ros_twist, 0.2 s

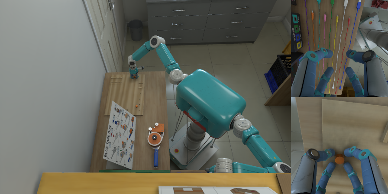R 125 -711 21, 0 1 -100, 99 13 0, 30, tips 0 -21 123, 22 0 123, 0 22 123, -21 0 123. L 380 341 296, 0 0 -100, 19 -98 0, 40, tips 0 27 123, 27 0 123, 0 -27 123, -27 0 123. Camera 773 310 1476, -33 -44 -83, -75 66 -5

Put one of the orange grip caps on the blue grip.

right_twist: {linear: {x: 0.000, y: 0.000, z: 0.000}, angular: {x: 0.00, y: 0.00, z: 0.00}}
right_gripper: {position: 0.020}
right_thumb: {thumb_x: 0.000, thumb_y: 0.026, thumb_z: 0.000}
right_index: {index_x: -0.027, index_y: 0.000, index_z: 0.000}
right_middle: {middle_x: 0.000, middle_y: -0.024, middle_z: -0.001}
right_ring: {ring_x: 0.027, ring_y: 0.000, ring_z: -0.001}
left_twist: {linear: {x: 0.000, y: 0.000, z: 0.000}, angular: {x: 0.00, y: 0.00, z: 0.00}}
left_gripper: {position: 0.040}
left_thumb: {thumb_x: 0.000, thumb_y: 0.000, thumb_z: 0.000}
left_index: {index_x: 0.000, index_y: 0.000, index_z: 0.000}
left_middle: {middle_x: 0.000, middle_y: 0.000, middle_z: 0.000}
left_ring: {ring_x: 0.000, ring_y: 0.000, ring_z: 0.000}
